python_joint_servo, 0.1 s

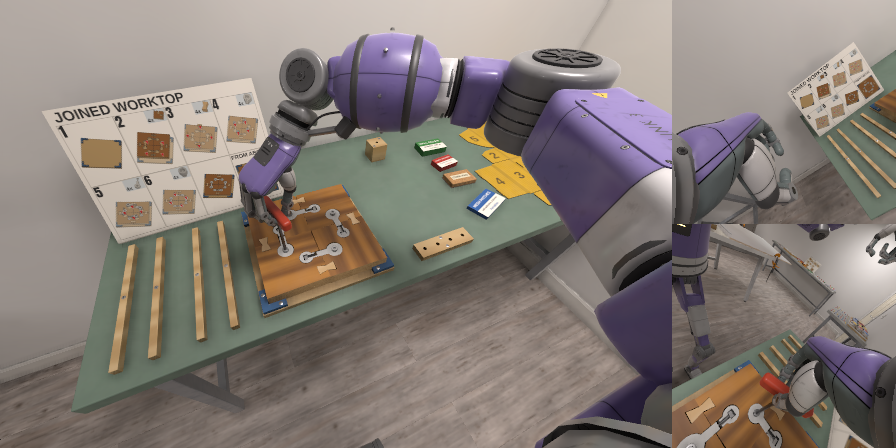R joints 109 36 -92 87 121 -69 -65, 474 -49 164, 0 0 -100, -34 94 0, 12, tips 16 33 124, 21 60 125, 4 59 125, -13 59 122. L joints 132 87 -68 110 91 -96 23, 397 401 408, 0 0 -100, -100 0 0, 12, tips 18 -28 106, 18 -66 108, 6 -43 74, -10 -40 65. Torso joints 469. Base. Head -22 49. Camera 141 -29 504, 61 -24 -76, -37 -93 0
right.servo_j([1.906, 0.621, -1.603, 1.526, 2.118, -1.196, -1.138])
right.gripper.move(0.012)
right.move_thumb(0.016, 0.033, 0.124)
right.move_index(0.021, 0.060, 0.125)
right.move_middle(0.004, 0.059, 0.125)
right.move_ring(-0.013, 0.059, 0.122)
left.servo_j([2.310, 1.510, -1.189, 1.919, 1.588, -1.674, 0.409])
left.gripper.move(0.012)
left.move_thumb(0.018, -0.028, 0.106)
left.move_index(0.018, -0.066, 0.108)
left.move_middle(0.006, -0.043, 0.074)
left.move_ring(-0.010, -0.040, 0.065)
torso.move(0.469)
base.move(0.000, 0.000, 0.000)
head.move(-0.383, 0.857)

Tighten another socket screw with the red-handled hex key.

right.servo_j([1.941, 0.687, -1.665, 1.650, 2.039, -1.010, -0.869])
right.gripper.move(0.000)
right.move_thumb(0.020, 0.074, 0.102)
right.move_index(0.020, 0.036, 0.115)
right.move_middle(0.005, 0.047, 0.119)
right.move_ring(-0.012, 0.053, 0.120)
left.servo_j([2.307, 1.511, -1.192, 1.922, 1.587, -1.670, 0.410])
left.move_thumb(0.018, -0.027, 0.107)
left.move_index(0.018, -0.065, 0.108)
torso.move(0.470)
head.move(-0.381, 0.857)
